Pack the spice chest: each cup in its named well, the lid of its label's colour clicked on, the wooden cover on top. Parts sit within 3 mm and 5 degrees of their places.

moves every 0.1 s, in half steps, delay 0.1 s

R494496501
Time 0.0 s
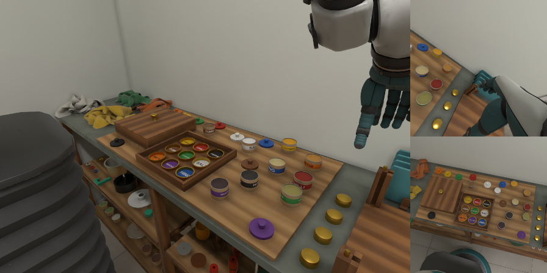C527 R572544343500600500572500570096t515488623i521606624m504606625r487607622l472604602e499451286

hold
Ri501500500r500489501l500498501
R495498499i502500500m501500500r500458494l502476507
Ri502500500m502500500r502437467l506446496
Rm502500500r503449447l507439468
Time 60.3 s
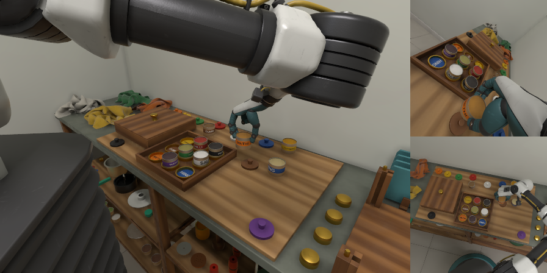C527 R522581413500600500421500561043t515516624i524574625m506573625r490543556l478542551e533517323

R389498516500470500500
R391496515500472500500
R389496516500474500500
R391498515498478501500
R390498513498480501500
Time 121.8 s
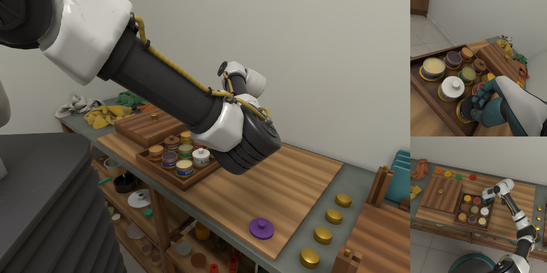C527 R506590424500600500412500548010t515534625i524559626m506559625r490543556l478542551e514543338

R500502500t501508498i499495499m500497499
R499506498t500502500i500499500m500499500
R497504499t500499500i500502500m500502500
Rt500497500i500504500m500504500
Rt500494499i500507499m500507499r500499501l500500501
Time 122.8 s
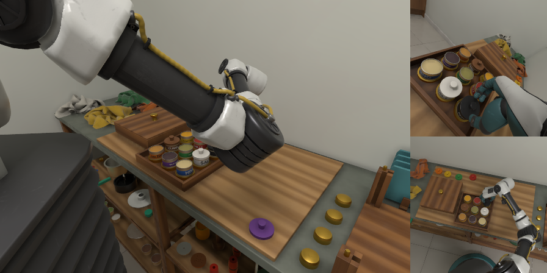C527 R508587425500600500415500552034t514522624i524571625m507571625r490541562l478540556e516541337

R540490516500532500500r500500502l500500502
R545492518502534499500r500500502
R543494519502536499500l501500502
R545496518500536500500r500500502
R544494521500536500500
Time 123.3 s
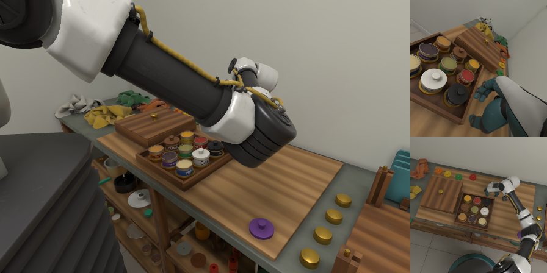C527 R521586431499600500437500578034t514522624i524571625m506571625r490541565l479540558e519538336

R544494521502536499500r500499501l500500501
R543496519501536497500r500499501
R545498518499536498500
R543496519500536500500
R544496521502536499500
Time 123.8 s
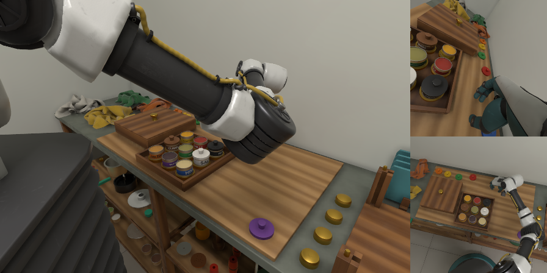C527 R533585436500600500464500593034t514522624i524571625m506571625r490540566l478540559e518538338

R545498518502536499500
R545500518500536500500
R543502519499536498500
R543506519499536498500
R543510519501536497500
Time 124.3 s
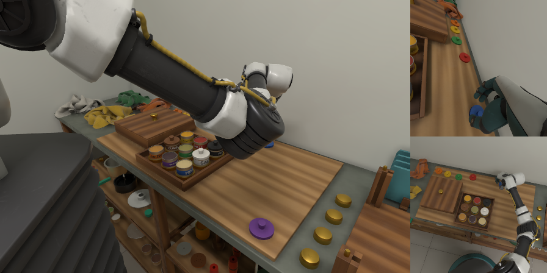C527 R547587441500600500500500600034t514522624i524571625m506571625r490540566l478540559e515539344

R543514519502536499500
R537524516502532499500
R530530513502526499500
R517530506499516498500
R507524500
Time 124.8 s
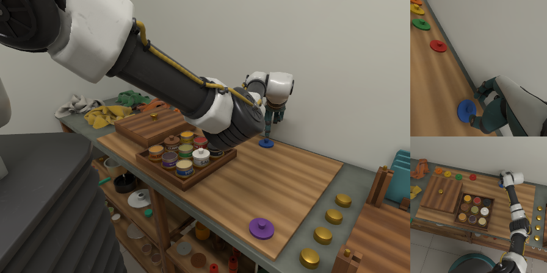C527 R555594445499600500522500597034t514522624i524571625m506571625r490540566l478540559e509540353

R500512500
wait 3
R498496497
hold
hold
R497494495
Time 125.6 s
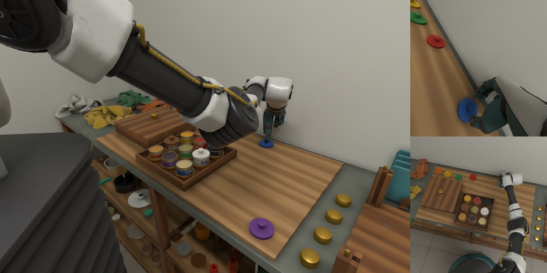C527 R555596445500600500523500597034t514522624i524571625m506571625r490540566l478540559e508540354

hold
hold
hold
R497510499t501505500i500495500m500495500
R497522499
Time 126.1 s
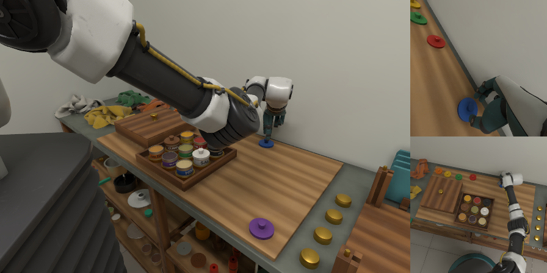C527 R556597445500600500523500597032t515523624i524570625m507570625r490540566l478540559e508540354

R495524499t500505500i500495500m500495500
R496518498t500504500i500495500m500495500
R496510498t500504500i500495500m500495500
R496502498t500504500i500495500m500495500
R498498497t500504500i500494500m500495500
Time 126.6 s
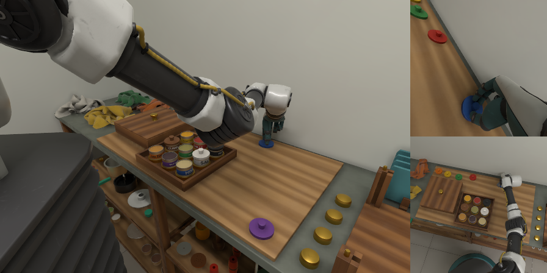C527 R555602445500600500522500597016t515530624i524562626m506561625r490540566l478540559e506541356

Rt500505500i500494500m500495500
R498498497500502500500t500505500i500499500m500495500
Rt500501500m500497500
Rt501507498i499495499m500498499r500500499
Rt501512496i499492498m499496497r500500497l501500498
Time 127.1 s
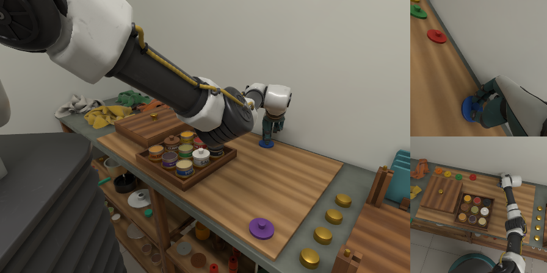C527 R555602445500600500523500597013t515531625i524560626m507558626r490540566l478540559e506541356

Rt501516495i498490497m499494497
Rm499494497r500500497l501500497
R496496498t502516495m500494497r500500497
R496480498l501500498
R495462496r500500497l500500498
